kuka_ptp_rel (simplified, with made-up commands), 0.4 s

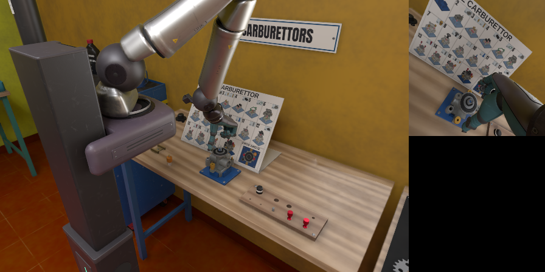R joints 48 57 26 136 -3 -38 -34, 387 -52 142, -2 6 -100, 100 0 -2, 68, tips 15 -10 124, 17 103 125, 6 43 80, -10 40 66, -21 39 60. Torso joints 912. Base. Camera -316 -592 657, 66 58 -48, 65 -76 -2

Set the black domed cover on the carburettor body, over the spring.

PTP_REL {A1 -1.04, A2 -0.35, A3 0.28, A4 0.26, A5 1.17, A6 -0.33, A7 0.10}
GRIP(60.5)
SET_thumb({thumb_x -0.3, thumb_y 8.4, thumb_z 1.0})
SET_index({index_x 0.1, index_y -11.4, index_z 2.0})
SET_middle({middle_x -0.2, middle_y -0.4, middle_z -2.5})
